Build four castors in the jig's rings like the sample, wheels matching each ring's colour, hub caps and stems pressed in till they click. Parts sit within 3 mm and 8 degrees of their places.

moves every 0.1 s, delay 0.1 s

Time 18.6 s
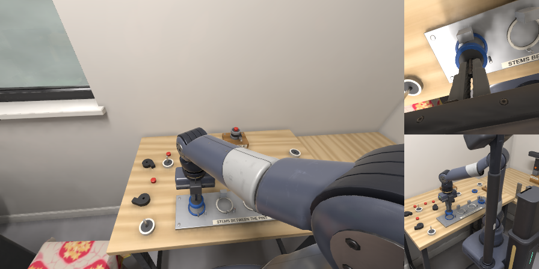C539 R494627324500600500599500511007e536531262

R501518501
R501515500
R501510500
R501507500500500500515
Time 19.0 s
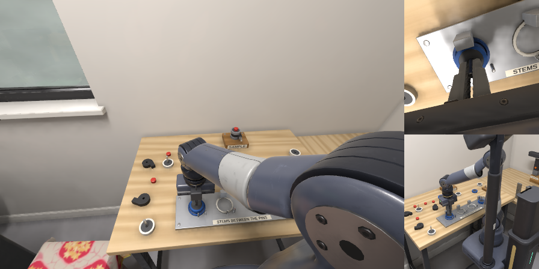C539 R494635325500600500599500511007e533531266

R500504500
hold
hold
hold
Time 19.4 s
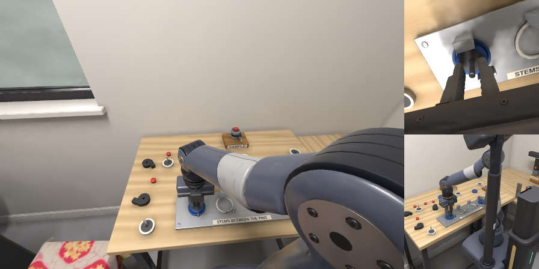C539 R494637325500600500599500511022e532531267

hold
R501492500
R500483500500500501506
R496476498
R490474496
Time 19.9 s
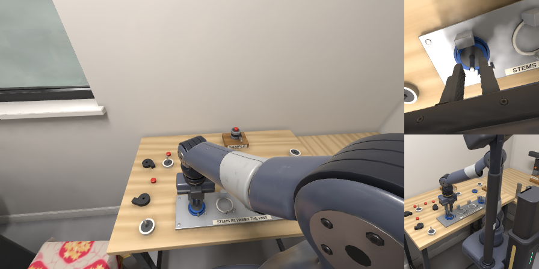C539 R494632325499600500599501510027e534531265

R479481491
R467489487
R459497484
R456501483
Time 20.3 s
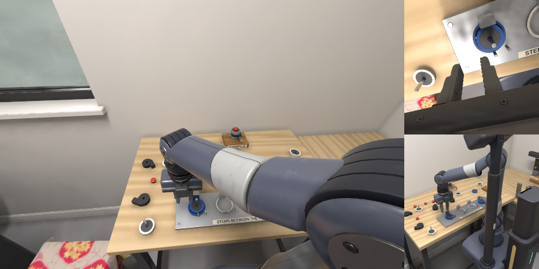C539 R483624320500600500599500511028e535531263

R455503482500499500500
R456504482
R460506484
R466508486
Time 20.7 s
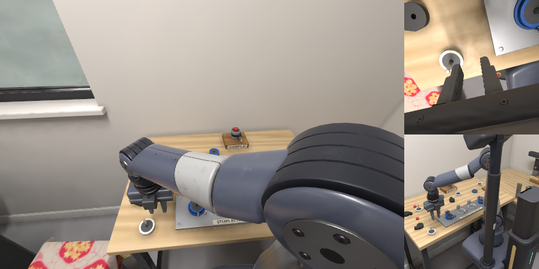C539 R464626312500600500599500511028e527531268

R476509490
R486509495
R494506498
hold
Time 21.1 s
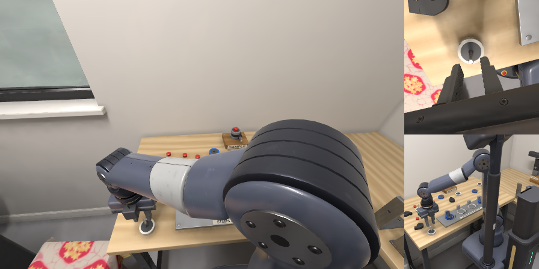C539 R454630308500600500599500511028e520533271

hold
hold
hold
R501504501
R502510501
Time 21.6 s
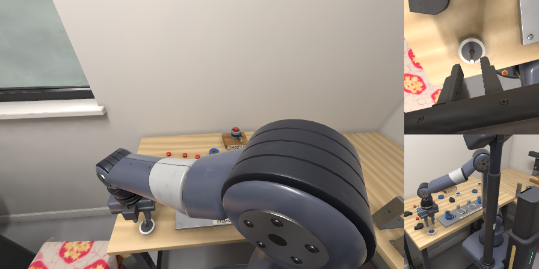C539 R454630308500600500599500511028e519533271

R502516501
R501518500
R501516500
R501511500
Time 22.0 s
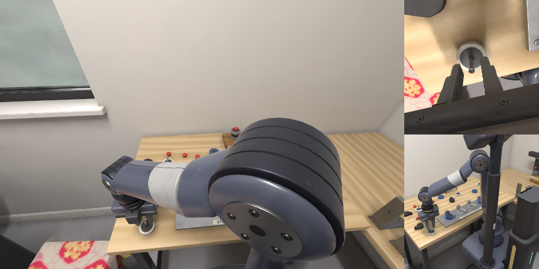C539 R454637308500600500599500511028e516533273

R501505500
hold
hold
R501500500500500500472
hold
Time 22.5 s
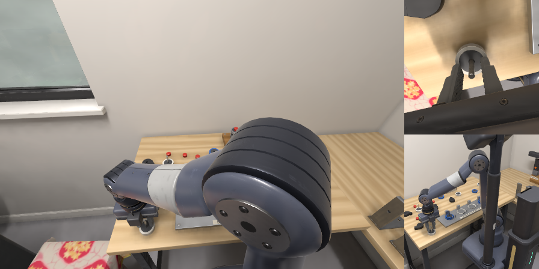C539 R454639308500600500599500511028e515534274

hold
R501499500
hold
hold
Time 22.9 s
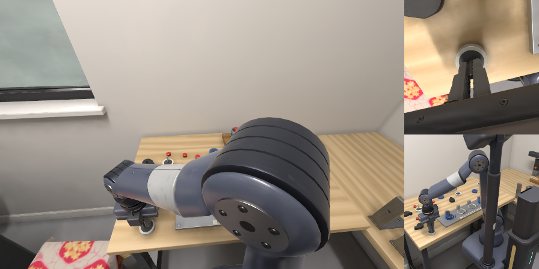C539 R454639308500600500599500511007e515534274

R501498500
R501490500
R501480500
R503470501
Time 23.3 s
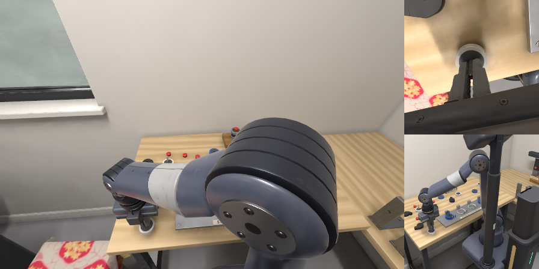C539 R454637308500600500599500511007e516534274

R508464502
R517463505
R527467507
R539478510
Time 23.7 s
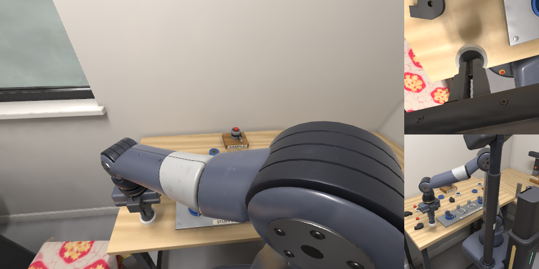C539 R459622310500600500599500512007e524532269

R548489513
R553496514
R553499514
R554500514
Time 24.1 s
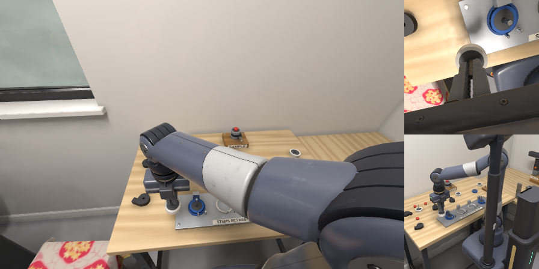C539 R480617316499600500599501511007e536531262

R555501514
R554501514
R553502515
R549506514
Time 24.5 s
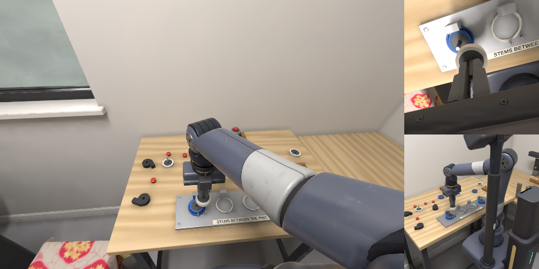C539 R503618323499600500599501511007e541531254

R543509511
R529513508
R516514505
R507510502
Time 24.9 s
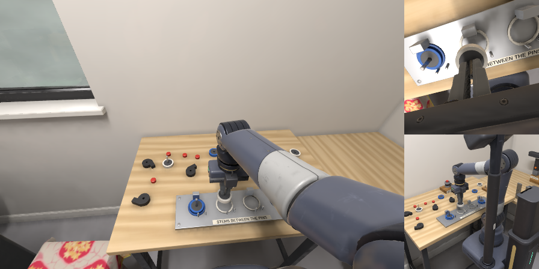C539 R518622327500600500599500511007e539531252

hold
hold
hold
R500506500
R500513500
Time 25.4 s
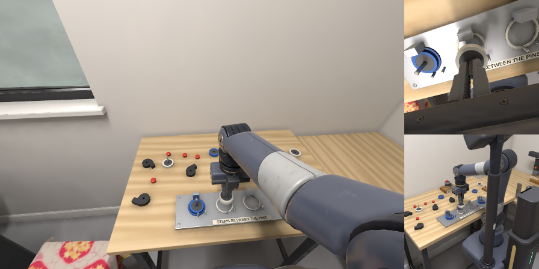C539 R519624327500600500599500511007e538531253

R501519500
R501521500
R500519500
R500515501
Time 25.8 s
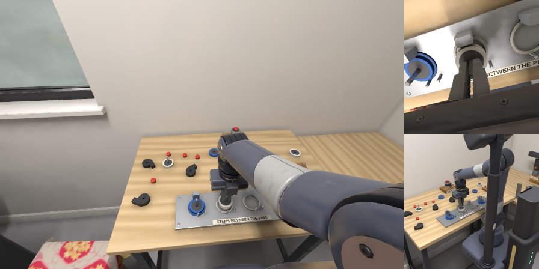C539 R519632327500600500599500511007e537531257

R500511501
R501508500500500500515
hold
hold
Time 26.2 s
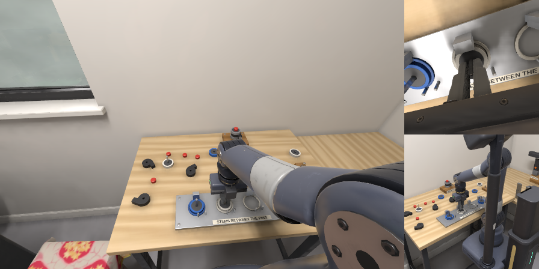C539 R519637328500600500599500511013e536531261

R500500500
hold
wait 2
R501490500
R499480501500500500506
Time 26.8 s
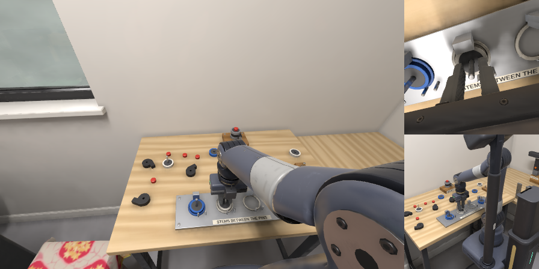C539 R519637328500600500599500511022e536531261

R494473506
R487473512
R476481522
R466493530
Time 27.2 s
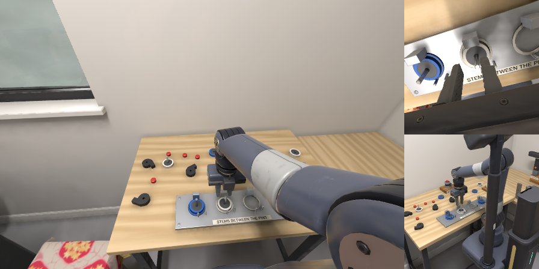C539 R516627330500600500599500511028e537531258

R460500534
R459503535
R459504536
R458504537
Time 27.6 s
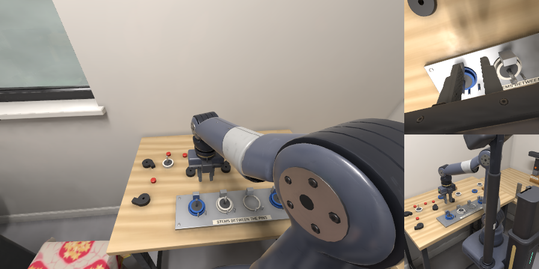C539 R499625344501600500599499511028e530532274

R459503536
R458503536
R459504536
R460504535
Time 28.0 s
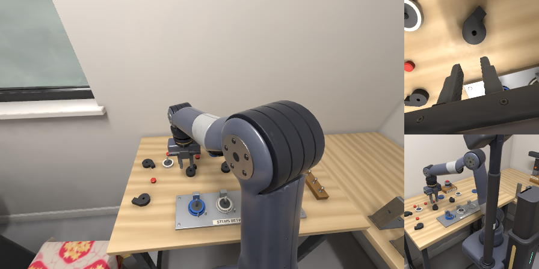C539 R480626359501600500599499511028e519537292

R462504534
R466504530
R475505522
R484505514
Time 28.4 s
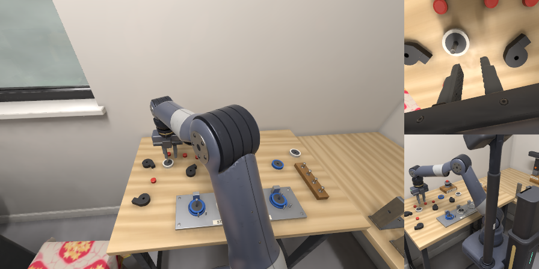C539 R463628374501600499599499511028e507547306

R493502506
R499500501
hold
hold
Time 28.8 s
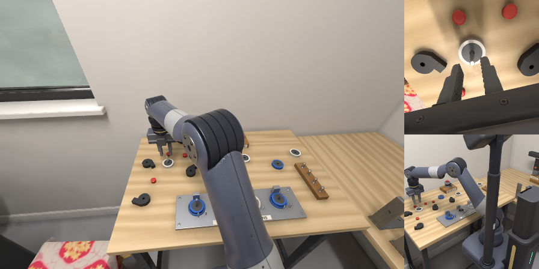C539 R459630377500600500599500511028e504551310

hold
hold
R502498499
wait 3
R501504499
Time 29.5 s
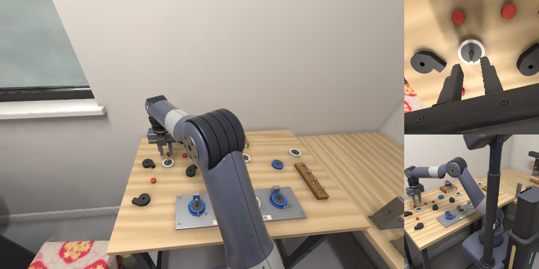C539 R459630377500600500599500511028e504551309

R502510499
R502515499
R501517500
R501515499
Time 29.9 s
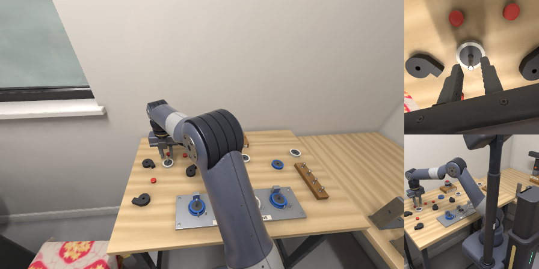C539 R459635377500600500599500511028e504551310

R501510499
R501504499
hold
hold
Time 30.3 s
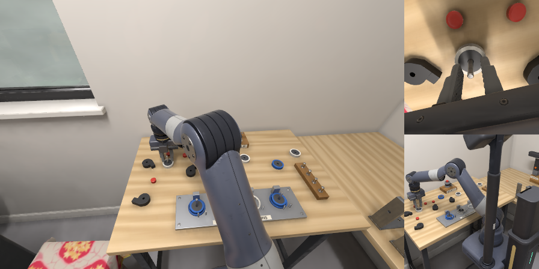C539 R459639377500600500599500511028e503552311

R501499500500501501472
hold
R501499499500500500500
hold
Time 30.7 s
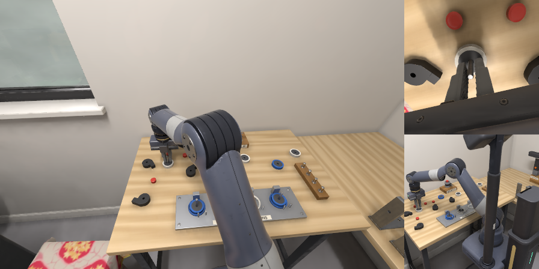C539 R459639377499600500599501511009e503552311

hold
hold
R501497499
R501489499
R502479499
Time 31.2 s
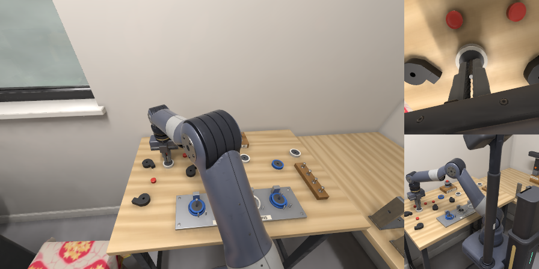C539 R459639377500600500599500511007e503552311

R506470497
R513465493
R524467486
R534475479
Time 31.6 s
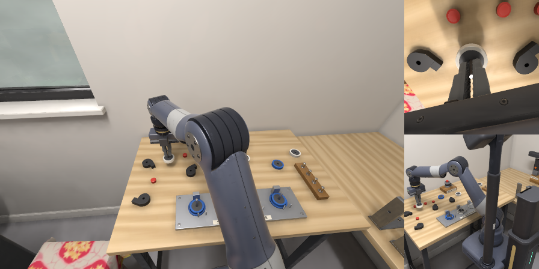C539 R462627376500600500599500511007e507548307

R542485475
R547492472
R549495471
R549496472
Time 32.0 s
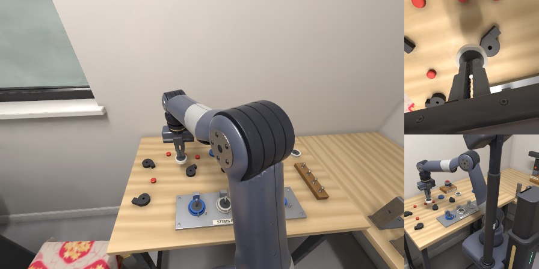C539 R479620366499600500599501511007e518539295

R549496472
R549496471
R549496471
R548497472
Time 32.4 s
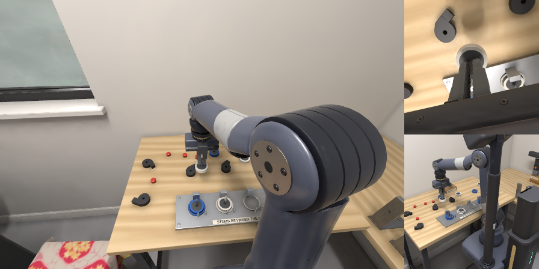C539 R500619354499600500599501511007e529533280

R548497472
R549496472
R549497471
R548499472
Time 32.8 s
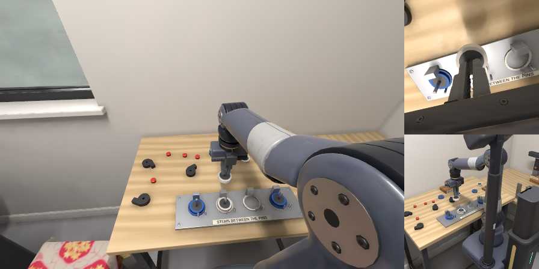C539 R521618342499600500599501511007e535531264

R544503475
R538509479
R525514486
R513515493
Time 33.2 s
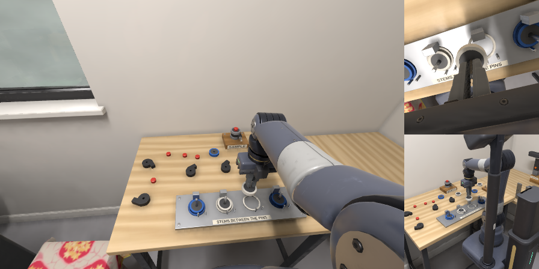C539 R540619332499600500599501511007e535531253

R506510498
hold
hold
hold
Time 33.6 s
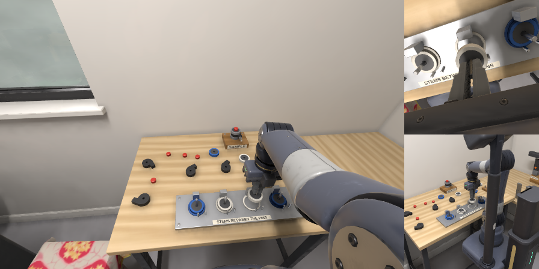C539 R544624330500600500599500511007e535531254

R500500500
R500501500
R500506501
R499512501
R499518500
R500520500
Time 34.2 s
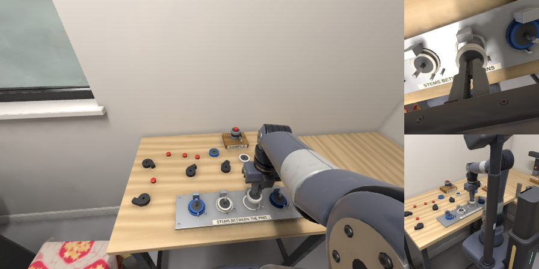C539 R544626330500600500599500511007e535531255

R500518501
R500514501
R500511500
R501508500500500500515
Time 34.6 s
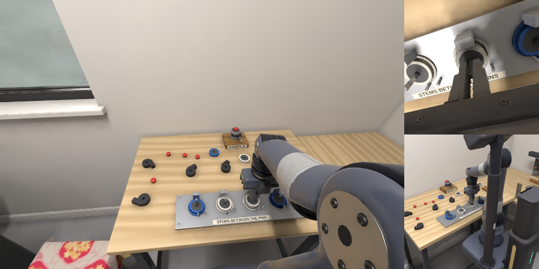C539 R543634330500600500599500511007e535531260

hold
hold
hold
R500500500
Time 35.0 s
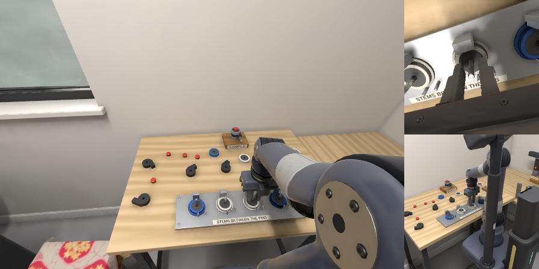C539 R544637331500600500599500511022e536531262

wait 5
R499500500
hold
hold
hold
R501491500
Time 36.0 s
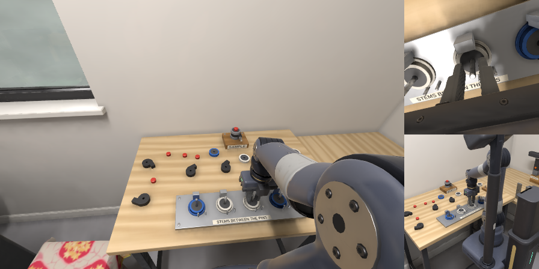C539 R543637331500600500599500511022e536531262

R499482501500500500540
R493475503501499500500
R486473507500498500500
R473480513500496500500
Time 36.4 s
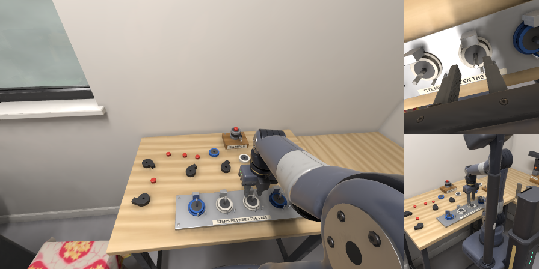C539 R541628331500600501599500512039e535531258

R461490518500495500500
R455498520500494501500
R453501522500493501500
R451502522500493500500
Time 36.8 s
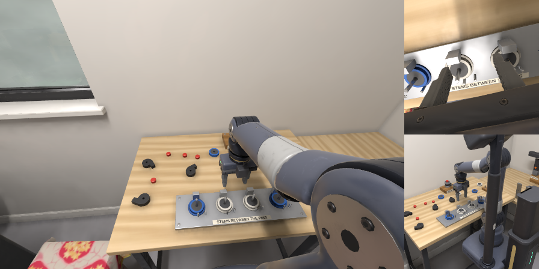C539 R524624339500600500598500520062e536531262

R451502522500493500500
R451502522500493501500
R452503522500494501500
R451503523500494501500
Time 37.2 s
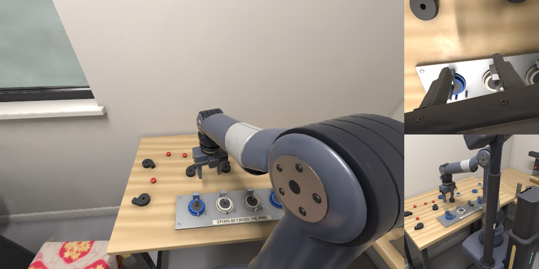C539 R502625348500600500595500530062e531532275

R451503523500493501500
R451502522501493501500
R451502522501493501500
R452502522500493501500
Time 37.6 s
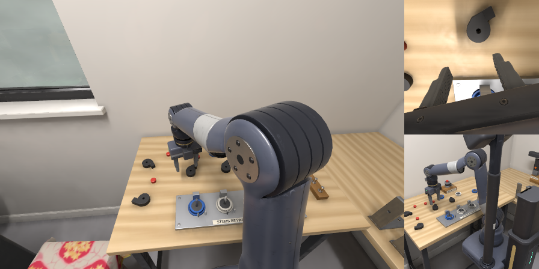C539 R480626357500600500592500539062e521536288

R452502522500493501500
R452502521500494500500
R452502521501494500500
R453503521501493501500
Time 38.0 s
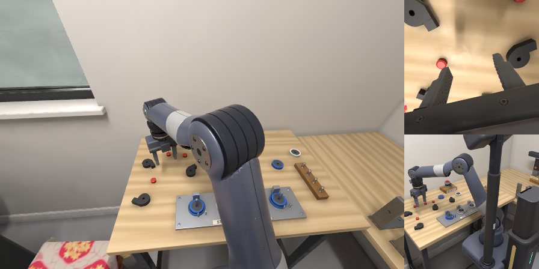C539 R459627366501600500588500548062e508544300

R454505521500493501500
R460511519500494501500
R467517515501495501500
R480518509501496501500
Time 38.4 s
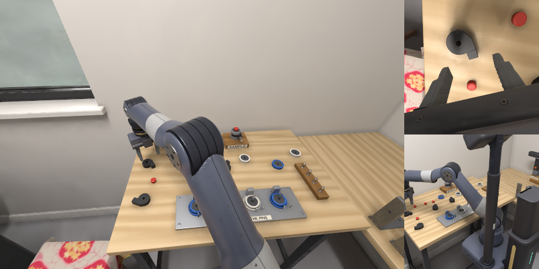C539 R440631374500600500582500557062e495556310

R491516504
R498509501
R500502499500500500500
R501498499
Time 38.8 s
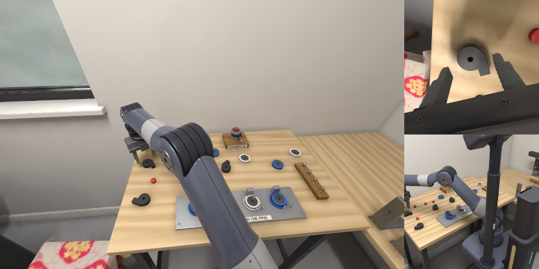C539 R436637376500600500581500559062e491562314

hold
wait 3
R502498499
hold
hold
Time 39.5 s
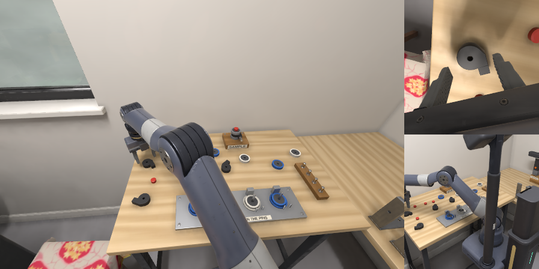C539 R436636376500600500581500559062e491562314

hold
R501504499
R501509500
R501514500
R501516500
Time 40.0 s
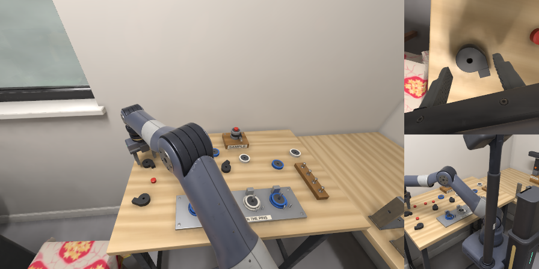C539 R436639376500600500581500559062e490562314

R501514499
R501510499
R501505499
hold
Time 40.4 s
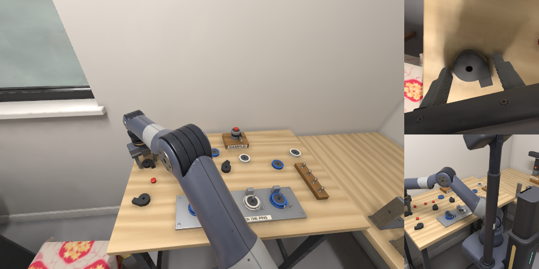C539 R436645376500600500581500559062e490564315

hold
R501498499500500500460
R501498499500500500460
R501499500500500500460
R501499500500500500460
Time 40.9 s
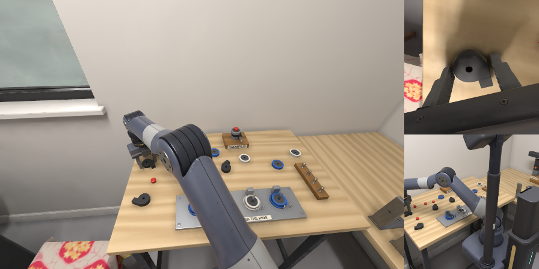C539 R436645376500600500581500559052e490564315

R501499499500500500490
R501499499500500500490
R501498499500500500490
R501491499
R501482499
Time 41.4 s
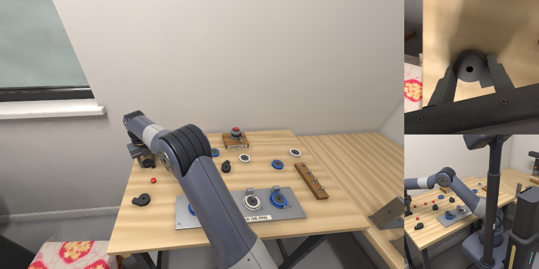C539 R436645376500600500581500559046e490564315

R504472497
R508467493500501500500
R516467485500504500500
R524473477500506500500
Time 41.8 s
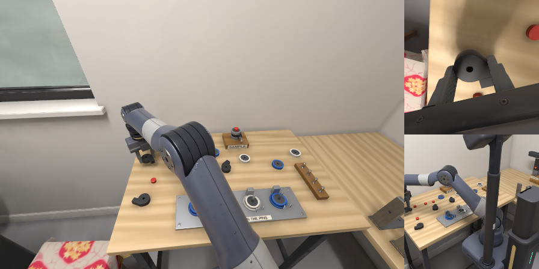C539 R437634375500600500581500558046e492560312

R532482471500508500500
R536491467500510500500
R538496465500510500500
R538497465500510500500
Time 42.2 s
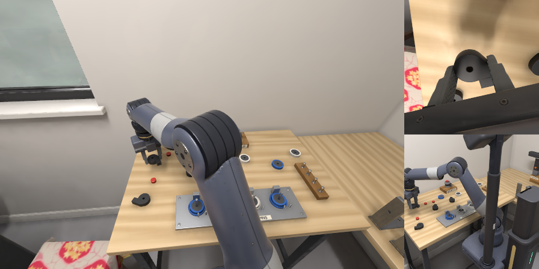C539 R450626364500600500588500548046e503546301

R538497465499510500500
R539497464499510500500
R538497465500509500500
R538497465500509499500
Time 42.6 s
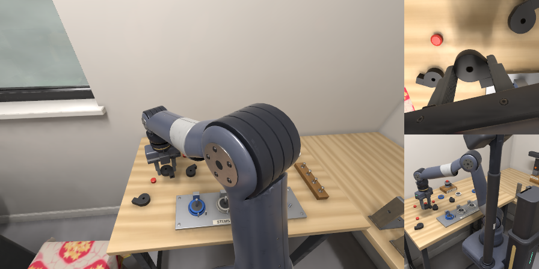C539 R467626349499600500594501534046e516536287

R538497465499510499500
R538497465499510500500
R535498469500509500500
R531499472500508500500
